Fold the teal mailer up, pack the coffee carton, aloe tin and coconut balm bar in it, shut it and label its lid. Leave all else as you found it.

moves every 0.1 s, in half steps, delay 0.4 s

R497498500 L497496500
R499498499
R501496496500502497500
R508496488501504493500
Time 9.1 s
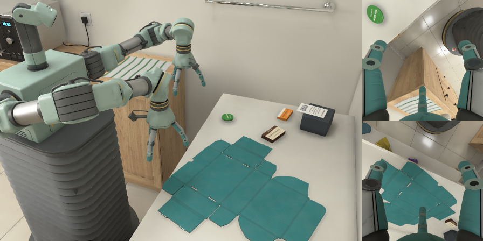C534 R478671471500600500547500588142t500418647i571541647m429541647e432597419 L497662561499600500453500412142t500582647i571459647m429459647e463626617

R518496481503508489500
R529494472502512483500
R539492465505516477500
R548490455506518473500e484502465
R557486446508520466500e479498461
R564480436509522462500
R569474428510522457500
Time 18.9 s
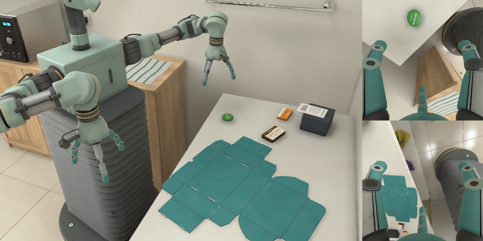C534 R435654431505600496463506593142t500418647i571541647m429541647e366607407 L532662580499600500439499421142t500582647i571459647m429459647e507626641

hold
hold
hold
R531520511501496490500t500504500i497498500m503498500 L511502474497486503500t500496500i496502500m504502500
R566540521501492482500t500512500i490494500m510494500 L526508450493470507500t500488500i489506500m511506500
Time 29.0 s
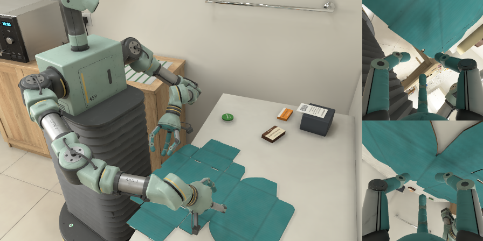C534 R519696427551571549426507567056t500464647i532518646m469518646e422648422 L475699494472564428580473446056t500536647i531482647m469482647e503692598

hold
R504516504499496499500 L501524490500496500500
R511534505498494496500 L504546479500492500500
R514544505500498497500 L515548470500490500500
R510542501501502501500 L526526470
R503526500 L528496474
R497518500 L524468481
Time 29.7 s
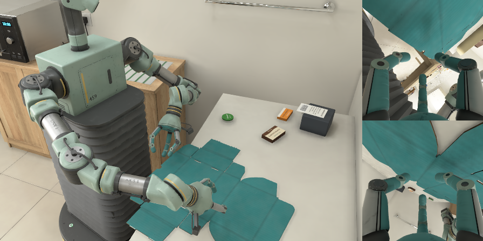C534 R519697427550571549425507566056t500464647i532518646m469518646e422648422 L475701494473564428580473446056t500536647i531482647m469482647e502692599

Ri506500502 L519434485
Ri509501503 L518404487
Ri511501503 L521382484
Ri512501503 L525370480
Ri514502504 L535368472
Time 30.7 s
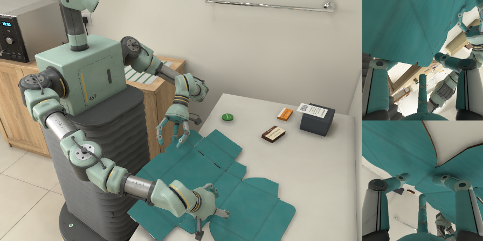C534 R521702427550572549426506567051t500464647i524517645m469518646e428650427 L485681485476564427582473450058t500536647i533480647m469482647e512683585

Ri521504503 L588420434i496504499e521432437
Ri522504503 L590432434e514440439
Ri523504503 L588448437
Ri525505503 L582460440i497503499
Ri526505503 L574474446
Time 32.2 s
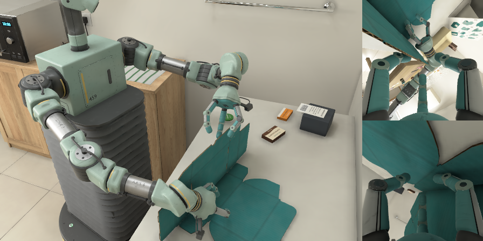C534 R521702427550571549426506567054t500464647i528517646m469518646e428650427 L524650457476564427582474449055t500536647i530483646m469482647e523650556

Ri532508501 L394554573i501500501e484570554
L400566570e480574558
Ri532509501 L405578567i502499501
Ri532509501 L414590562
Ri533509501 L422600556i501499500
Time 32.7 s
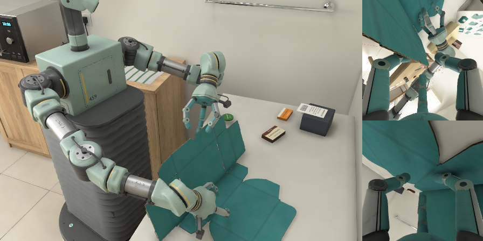C534 R521701428550571550426506566054t500464647i529516646m469518646e428650427 L507654469477564427582473450054t500536647i529484646m469482647e523659566

L433610547
R492514500 L442616541
R490482507490498507500i533510500 L454622531i500500499
R485450516479494516500i533510500 L465626522
R475438526469492523500i531511500 L475630515
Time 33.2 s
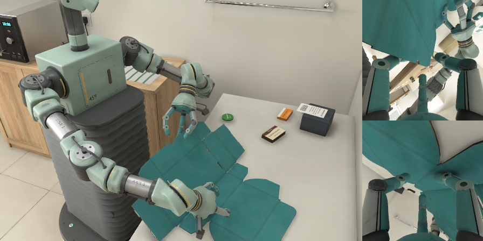C534 R521701428550571550426506566054t500464647i529517646m469518646e428650427 L489671482476564427582473450056t500536647i531482647m469482647e518674578

R463444536465492528500i520507499 L480626512
R452462542465494531500i493500500 L486592509
R446478545464496532500i475494500 L492552506
R443492545464498535500i473493499
R442498544464498535500i481494499 L499504501
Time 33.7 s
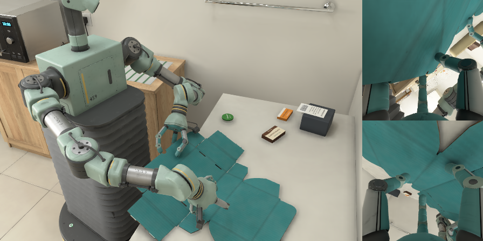C534 R519696430542580543423507563074t500464647i559525648m469518646e427644424 L482696487476564427582473450056t500536647i531482646m469482647e507689590

R440502545466498536500i491497499
R440504545465496533500
R442514544465496533500
R447530541468498530500
R461548529478498523500
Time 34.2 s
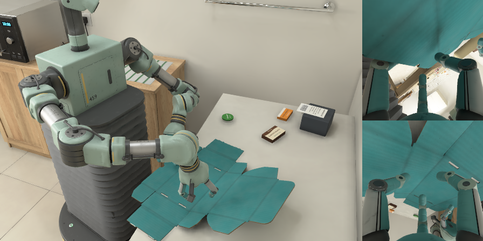C534 R509693438522595522420504560058t500464647i534519647m469518646e425632422 L481706488476564427582473450056t500536647i531482646m469482647e501695595

R476560519486500514500
R487558507
R494552503
R496544502
R497538500
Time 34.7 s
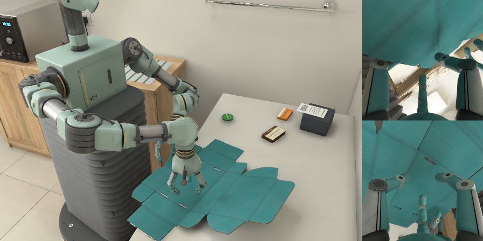C534 R498698445502600502419501558056t500464647i532518647m469518646e430625426 L481706488476564427582473450056t500536647i531482646m469482647e501695595

R497528500
hold
hold
hold
hold
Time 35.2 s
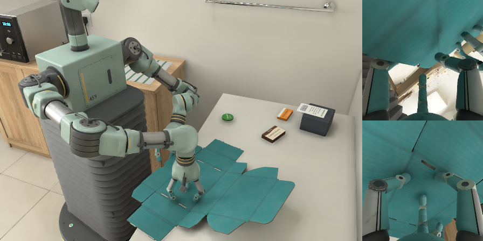C534 R498706446500600500419500559056t500464647i532518646m469518646e432630427 L481705488476564427582473450056t500536647i531482646m469482647e501695595

Rt500502500i498498501m502498501
Rt500505499i494496499m506496499
hold
Rt500505499 L501498499
Ri494496500 L501498496
R493524502501498501500
Rt500503500i496497501m502498501
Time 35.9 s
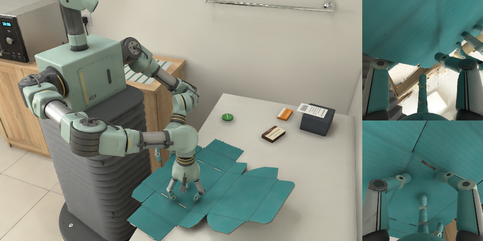C534 R498706446500600500419500559056t500465646i532519645m470519645e432630427 L481706488476564427582473450056t500536647i531482646m469482647e501695595

Rt500502500m501498501
Ri497497501m501499501
Rt500501500i498498501m500500501
Ri499498501m499500501
R494526503i499499501 L504492501500502500500
R494528503t500500501i500499501 L514482505500506500500
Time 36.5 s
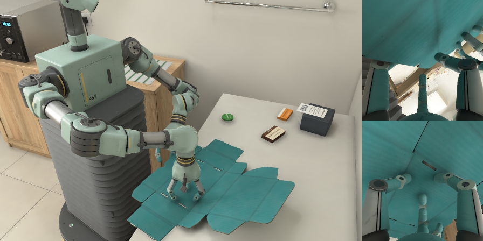C534 R498706445500600499419501558051t500466646i530518645m473516645e432630428 L481705487476564427582473450056t500536647i531482646m469482647e501695595

Rm498501501 L521464504499506499500
L520444497497504494500
R493530502 L519428485493500490500
L522418471488494486500i499502500
L533424457488494486500i497504500
L548436446491494489500i494506500
L559458441i492509499
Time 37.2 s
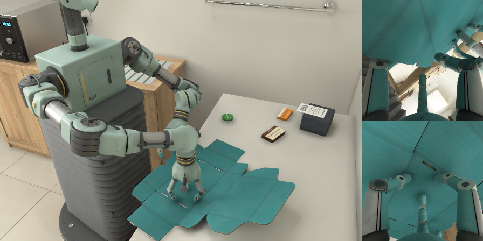C534 R498706445501600499419501559051t500466646i529518645m472516645e432630428 L483700488475563427581472448058t500536647i533480647m469482647e504692595

L565480438i491511499
L562500443i491512498
L554514449i492512498
L546524461i493512498
L536528471i497511498
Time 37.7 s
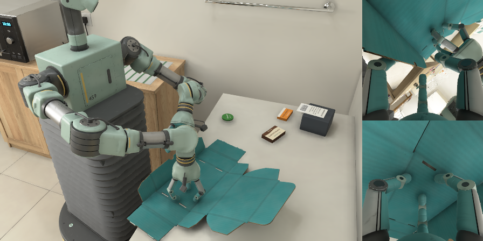C534 R498706445501600499419502559051t500466646i529518645m472516645e432630427 L491688480481561423580464452060t500536647i535476647m469482647e509687587

L528530477i501509499
L522532480i504506500
L518528484i507504501
L514524486i510504503
L500506494i514503504
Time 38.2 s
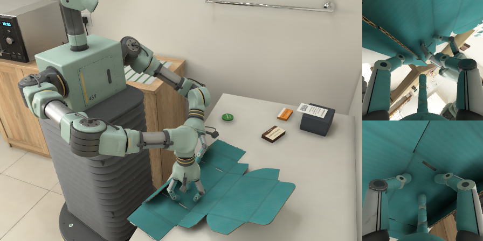C534 R498706445501600499419502559051t500466646i529518645m472516645e432630427 L501691472481561423580464452050t500536647i523485645m469482647e510685581

L483480509i518502506
L467462529i521501506
Rm498502502 L456460549i522501505
L452470568i518500503
L455486579i512499501
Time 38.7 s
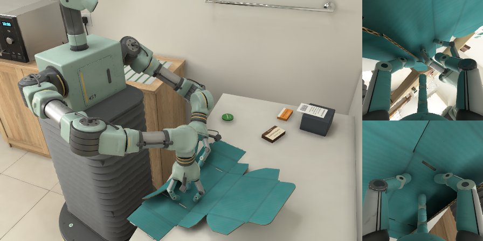C534 R498706445501600499419502559051t500466646i529518645m472515645e432630427 L503693472481561423580464452048t500536647i518484642m469482647e510686580

L465502586i508501500
L481516590i503501499
L501524595i496498499
L521530600i490496499e470494621
L539530604i490496499e468482627
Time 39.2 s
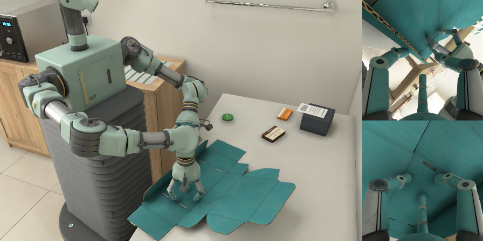C534 R498706445501600499419502558051t500466646i529519645m472516645e432630427 L494688484482561422580463453062t500536647i542485648m469482647e510685591

L555530605i492498499
Ri502499502 L553524586
L537514554
hold
Rt500499500
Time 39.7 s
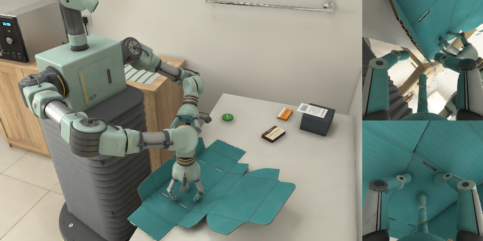C534 R498706445501600499419502559051t500466646i529519645m472516645e432630427 L497693502482560422580463453058t500536647i534482647m469482647e506685609

hold
hold
Rt500500501i501499501m499502501
R494530503t500502500i499499501m500501501 L499500501
R497530506i499498501m501501501 L499500504 B500501497
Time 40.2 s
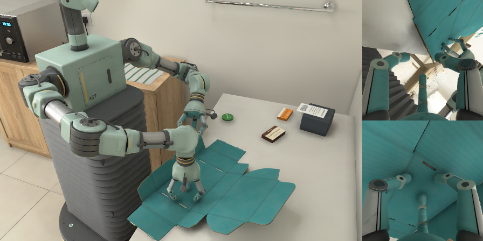C534 R498706445501600499419501559051t500465646i529518645m472515645e432630427 L503695511482560422580463453056t500536647i531482646m469482647e502680622

R500528511501496501500 L500498508500498500500 B500502493
R505528515501494501500t500502500 L500498514500496500500 B501502489
R509528520501492501500i498498501 L502498518500494500500 B501503486
R512528522503492503500 L499498521500492500500 B501503483
R515528525501490501500 L499498527500490500500 B501504481
R516528526501490501500 L499498530500490500500 B502504479
R518528528500488503500 L501498531500488500500 B502505478
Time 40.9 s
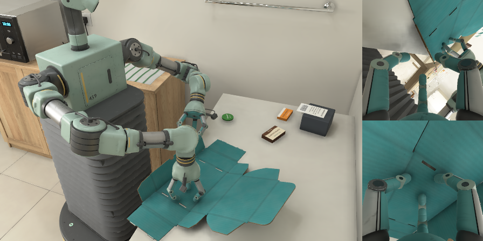C534 R498706446501600499419501559051t500465646i529518645m472515645e431630428 L503695511481560423580463452056t500536647i531482646m469482647e503679623

R519528529500488503500i500499501 L499498533500488500500 B501505478
R521528531500488503500i502499501m502502501 L501500534501488499500 B501505478
R518528531500488503500t500500501i502500502m501502502 L501498534501488499500 B501504478
R518528528500490503500 L501498531500490500500 B502504479
R515528525500490503500i503500502 L499498530500490500500 B502504481
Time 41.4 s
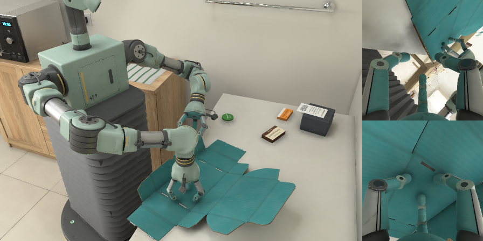C534 R498706445501600500419501559050t500466645i527517644m470515645e430631431 L503695510481560423579463451056t500536647i531482646m469482647e508677623

R512530522500492503500t500499500m500503501 L501498525500492500500 B501504483
R510530518500492503500 L501498523500492500500 B500503486
R507530515t500499501 L498498517500494500500 B500502489
R503528511500496503500 L497498511 B501502493
Rt500501500i501499501m503501501
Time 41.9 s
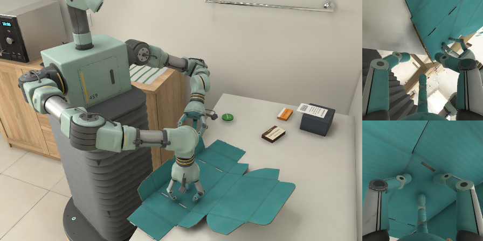C534 R498706445501600500419501559050t500466646i527517645m470515645e429631435 L503695510481560423579463452056t500536647i531482646m469482647e513674624

Rm502501501 L500500503
R494528503501498501500i501499501
Rt500500501
Rm502500501
Rt500501501i500498501m503500501
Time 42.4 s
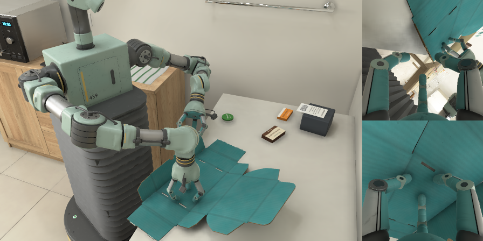C534 R498706445501600500419501559050t500467645i527518645m470515645e429631438 L503695511481560423579463452056t500536647i531482646m469482647e515671625

Rm502500501
hold
Rt500500501i501499501m502501501
Rt500499501m501501502
Ri501499502
Ri502499502m500501502
Rt500498501
hold
R500504500500500500500i502500502m499502502
R500516503500498500500i503500502 L501500501500498500500
R500528506501496501500t500498501 L510500498
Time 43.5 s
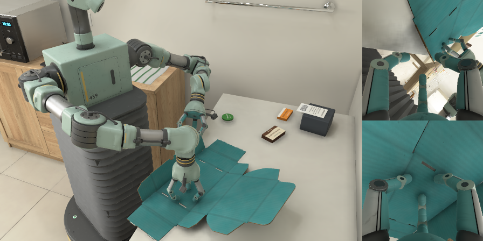C534 R498706445501600500419501559050t500467646i528518645m471515645e429631438 L503695511481560423580463452056t500536647i531482646m469482647e515671626

R500528506 L532496481500500500500
R497526506 L554490460500504500500
L568484443
L568478435501502501500
L555476431507498504500
L541478423512496508500i500501500
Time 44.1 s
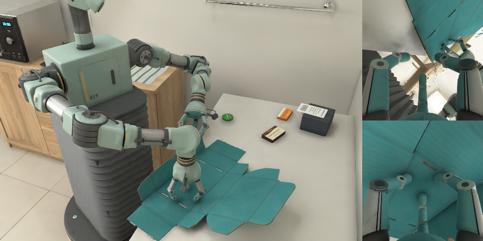C534 R498706445500600500419501559051t500467646i530519645m472516645e430631438 L504695511482560422580463452056t500536647i531482646m469482647e515671625

L523484415520494514500
L506488412526496519500i500503500
L485494414532498522500
L470498422533500523500i500503500
L452502435533502520500i499503500
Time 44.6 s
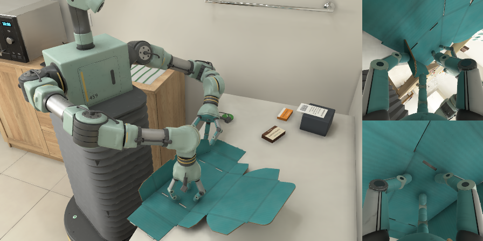C534 R499706446500600499419501559051t500467646i530519645m473516645e430631439 L516692499480562424580466451057t500536647i531480647m469482647e522674610

L444504449530504518500
L441506466524506515500i498501500
L443508482519506512500
L446512493513506512500i498499500
L453512500510506510500
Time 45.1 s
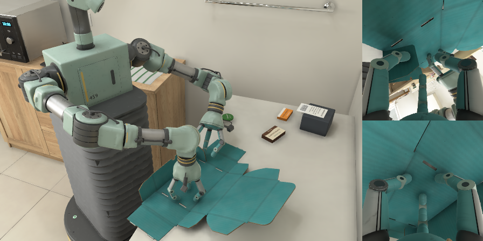C534 R499706446500600500419500559051t500467646i530519645m473516645e430631439 L514692483470572437584489447056t500536647i533483647m469482647e529674585

L467508499i499498500
L492500500503502503500i499498500
L524486501496498496500i499497500
L551470507491494492500
L564456522486494489500i500498500
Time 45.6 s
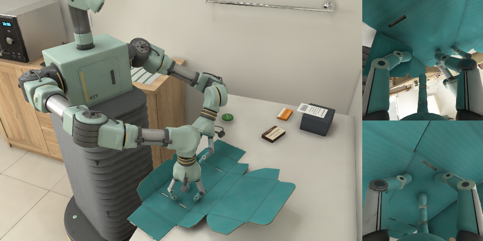C534 R499706446500600499419500559051t500467646i530519645m473516645e430631439 L503694479461577448582503443055t500536647i531484647m469482647e530674574

L566444538483496489500i501499500
L563436541481502488500i501500500
L563430535478510485500
L573430522477520481500
L588442512475526477500
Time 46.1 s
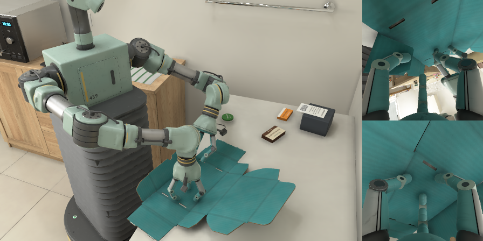C534 R499706446500600500419500559051t500467646i530519645m473516645e430631439 L507691480464576446583500444055t500536647i530482647m469482647e531672577

L610466506477530475500
L629490504477532475500
L642506505477532475500
L643520501478530476500
L630542491481526479500
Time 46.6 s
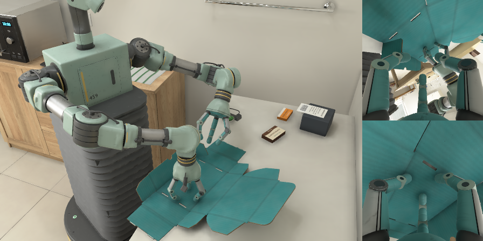C534 R499706446500600499419500559051t500467646i530519645m473516645e430631439 L521678486467571438577483439056t500536647i531482647m469482647e533665586

L607564478485520483500
L577586466490512490500
L546596458491506497500
L516592457492502503500
L492576459490500504500
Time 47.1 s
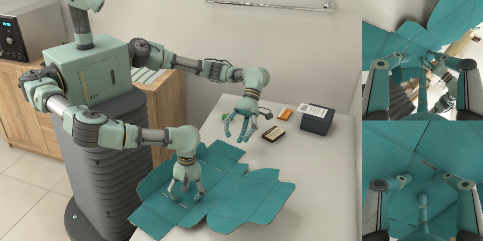C534 R499706446500600499419500559051t500467646i530519645m473516645e430631439 L550680486464566434558460429056t500536647i531482647m469482647e536660582

L476548458e481542468
L465518461
L460488470501500499500
L454462478507498496500
L442446483510498493500
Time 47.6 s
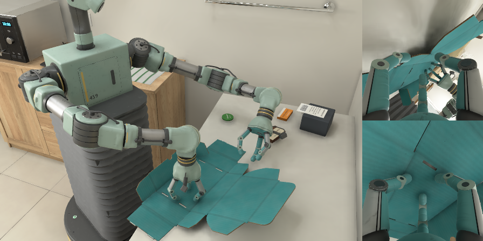C534 R499706446500600500419500559051t500467646i530519645m473516645e430631438 L557696480462563432554456429056t500536647i531482647m469482647e534665573

L430438480512498490500
L423444468512500490500
L421456455512500490500
L425476440510500493500i498501500
L435496432508500494500i497502500
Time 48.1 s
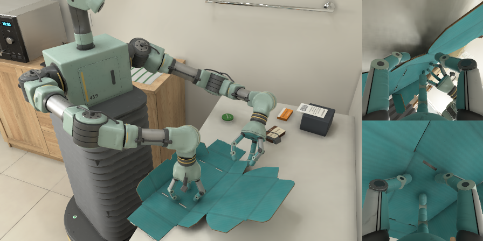C534 R499706446500600500419500559051t500467646i530519645m473516645e430631438 L550695474463564432554455429056t500536647i532482647m469482647e533667572

L449514432507500496500
L462526439
L475536448503498497500i497501499
L485536458
L492526473
